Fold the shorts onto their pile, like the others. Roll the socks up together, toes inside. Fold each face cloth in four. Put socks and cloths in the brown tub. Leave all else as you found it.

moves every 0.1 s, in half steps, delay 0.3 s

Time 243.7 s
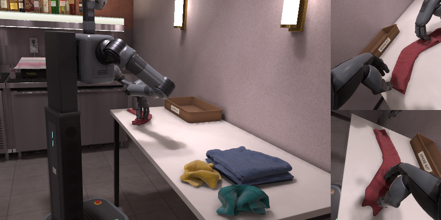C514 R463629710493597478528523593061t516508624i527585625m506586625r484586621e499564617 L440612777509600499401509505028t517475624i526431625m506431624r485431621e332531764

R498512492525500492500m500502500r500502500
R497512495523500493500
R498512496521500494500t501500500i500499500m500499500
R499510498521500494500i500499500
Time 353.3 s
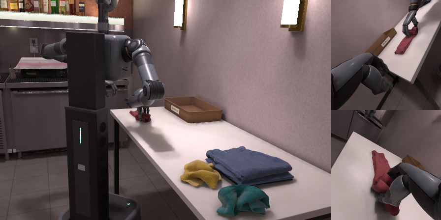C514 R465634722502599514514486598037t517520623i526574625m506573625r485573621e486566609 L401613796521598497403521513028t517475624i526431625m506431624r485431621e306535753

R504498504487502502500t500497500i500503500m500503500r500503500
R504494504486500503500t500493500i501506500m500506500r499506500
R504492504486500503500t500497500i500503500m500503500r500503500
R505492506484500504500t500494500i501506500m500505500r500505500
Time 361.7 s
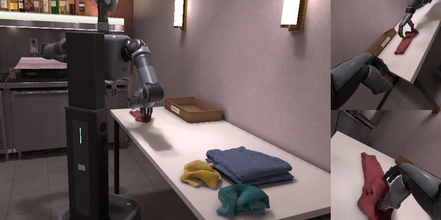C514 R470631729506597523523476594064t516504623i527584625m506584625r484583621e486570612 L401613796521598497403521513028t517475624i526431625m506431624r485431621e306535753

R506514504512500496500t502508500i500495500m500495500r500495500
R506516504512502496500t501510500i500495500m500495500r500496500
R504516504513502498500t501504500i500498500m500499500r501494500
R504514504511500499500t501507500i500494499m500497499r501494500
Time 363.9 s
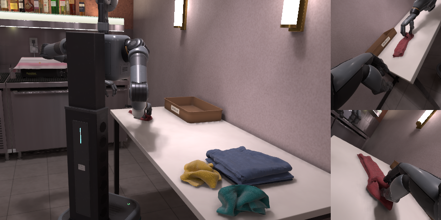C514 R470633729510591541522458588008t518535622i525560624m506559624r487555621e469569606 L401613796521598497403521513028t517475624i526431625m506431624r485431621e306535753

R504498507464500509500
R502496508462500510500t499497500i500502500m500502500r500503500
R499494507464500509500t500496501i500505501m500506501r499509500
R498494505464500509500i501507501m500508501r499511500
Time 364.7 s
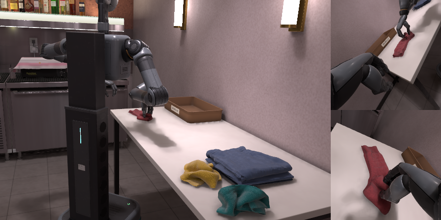C514 R471631731499600496525504597020t517528624i525564625m506564625r486563621e492576622 L401613796521598497403521513028t517475624i526431625m506431624r485431621e306535753

R500492504468500507500t500498500i500502500m500502500r500502500
R500492504468500507500t500493500i501506500m500507500r499506500
R502492504471500508500t500497500i500502500m500503500r500503500e510516560
R502494504471500508500t500492500i501507500m500508500r499507500
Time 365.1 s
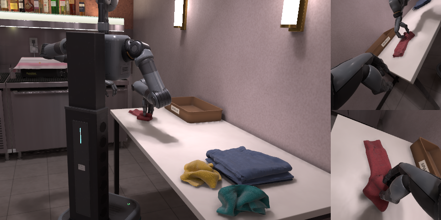C514 R471630731492595470524531592025t517526623i525568625m506567624r486568621e496582635 L401613796521598497403521513028t517475624i526431625m506431624r485431621e306535753

R501494502472500507500t500498500i500502500m500502500r500501500
R500496500484500504500t500494500i501507500m500506500r499506500
Rt500498500i500502500m500502500r500502500
R497500495506500499500t500493500i501507500m500507500r499507500
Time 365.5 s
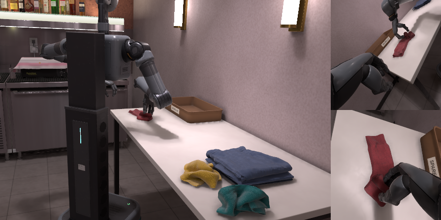C514 R471628731487585450521552583037t517520624i526573625m506574624r485574621e497585648 L401613796521598497403521513028t517475624i526431625m506431624r485431621e306535753

R497500490512500496500t500498500i500502500m500502500r500502500
R498500487513500495500t500493500i501507500m500507500r499507500
R499500489514500497500t500498500i500502500m500502500r500502500
R497500490514500497500t500493500i501507500m500507500r499507500
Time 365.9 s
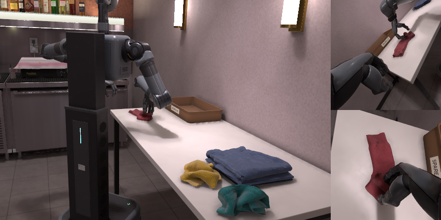C514 R471627731487584448521553582047t517515624i526578625m506579625r485578621e497586650 L401613796521598497403521513028t517475624i526431625m506431624r485431621e306535753

R496500488514500497500t500498500i500502500m500502500r500502500
R496502488516500496500t500493500i501507500m500507500r499507500
R496504488518500495500t500498500i500502500m500502500r500502500
R497506486523500493500t500492500i501507500m500507500r499507500
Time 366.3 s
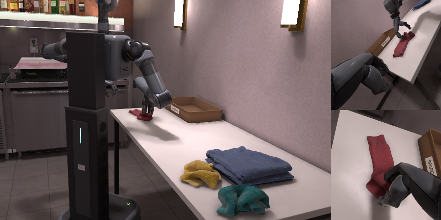C514 R470628729489590457522544587057t517510624i527584625m506584625r484584621e497584643 L401613796521598497403521513028t517475624i526431625m506431624r485431621e306535753

R496510484531500491500t500497500i500502500m500502500r500502500
R497514486534500492500t500492500i501507500m500507500r499507500
R496514488534500492500t500497500i500502500m500503500r500502500
R498514492532500493500t500497500i500503500m500504500r500503500
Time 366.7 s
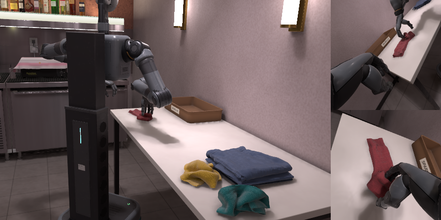C514 R470629727493596472524528593068t517505624i527589625m506589625r484589621e497580633 L401613796521598497403521513028t517475624i526431625m506431624r485431621e306535753

R499514494528500493500t500501500i500499500m500501500r500499500
R498514496528502493500
R499512498524502495500m500499500
R499508498514500497500
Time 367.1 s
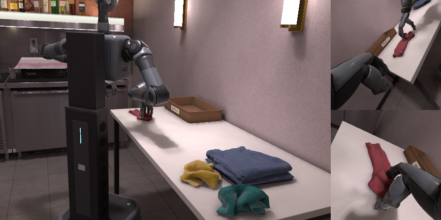C514 R470631725499600494524506597076t517500624i528593625m506593625r483593621e493573619 L401613796521598497403521513028t517475624i526431625m506431624r485431621e306535753

hold
hold
hold
hold
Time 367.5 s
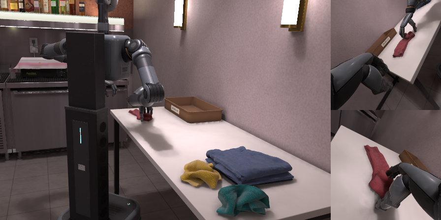C514 R469634725503599511524489596075t517501624i528592625m506592625r483592621e487570612 L401613796521598497403521513028t517475624i526431625m506431624r485431621e306535753

R501492502488500504500
R500486504476500505500
R500486504471498508500e541518546
R500488504471498508500
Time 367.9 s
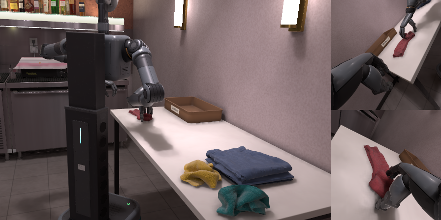C514 R469634725502600510525490596075t517501624i528592625m506592624r483592621e486570612 L401613796521598497403521513028t517475624i526431625m506431624r485431621e306535753

R500488504470498506500
R500490504470500506500t500502500i500498500m500498500r500498500
R501490506472500507500t500503500i500499500m500499500r500495500
R502490508477500507500t500508500i500497500m500497500
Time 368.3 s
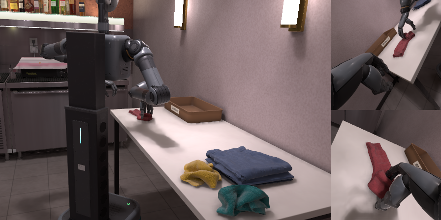C514 R469631726498600491524509597075t517501624i528592625m506592624r483592621e494574621 L401613797521598497403521513028t517475624i526431625m506431624r485431621e306535753

R504492512479500506500t500504500i500497500m500496500
R505494513478500505500i500498500m500498500r500497500
R503494514478498505500t500507500i500495500m500496500r500496500
R503496514480498505500t500504500i500496500m500496500r500496500
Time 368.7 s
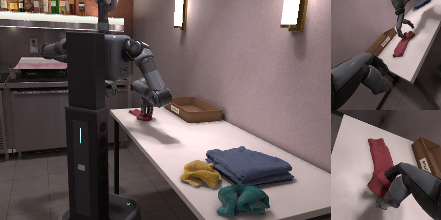C514 R469629726492595469523532592068t517506624i527590625m506590624r484588621e497579632 L401613796521598497403521513028t517475624i526431625m506431624r485431621e306535753

R504498512488500504500i500496500m500495500r500496500
R504500509t500503500i500496500m500495500r500495500
R501502506504500498500t500503500i500496500m500495500r500495500
R501502506505500497500t500503500i499494500m500495500r500495500
